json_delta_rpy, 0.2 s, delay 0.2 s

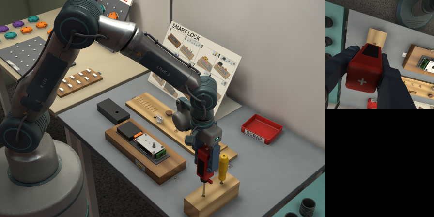R 315 -452 218, 0 -1 -100, 21 98 -1, 41. Camera -527 -959 1158, 63 49 -61, 61 -79 -1

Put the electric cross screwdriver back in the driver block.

{"arm": {"position": {"x": -0.4, "y": -0.6, "z": -15.1}, "grip": 0.35}}
